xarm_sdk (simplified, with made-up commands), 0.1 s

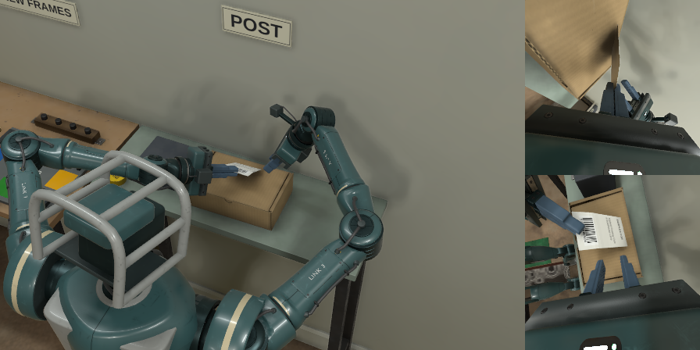R 564 -90 145, 3 54 -84, 100 -3 1, 28. L 513 -4 134, 66 -66 -37, 48 -2 88, 0. Base. Camera -533 -489 1266, 66 26 -71, 36 -93 0
right.set_servo_cartesian([564.2, -90.2, 145.2, 179.3, -32.7, 88.4])
right.set_gripper_position(218)
left.set_servo_cartesian([513.0, -3.9, 134.2, 112.7, 17.6, 52.1])
left.set_gripper_position(0)
base.move(0.0, 0.0, 0.0)

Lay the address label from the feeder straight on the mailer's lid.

right.set_servo_cartesian([564.5, -89.6, 144.8, 179.4, -32.7, 88.4])
left.set_servo_cartesian([506.6, -3.5, 114.4, 112.6, 17.6, 52.1])
base.move(0.1, -0.1, 0.0)
